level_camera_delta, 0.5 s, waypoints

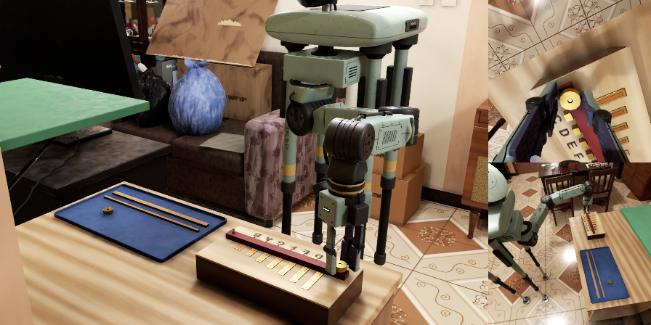R 183 515 821, 0 100 0, -87 0 -49, 33. Base. Camera 612, 0 35 93, 100 0 0

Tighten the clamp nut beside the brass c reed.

R500500500500495501468 B500500500
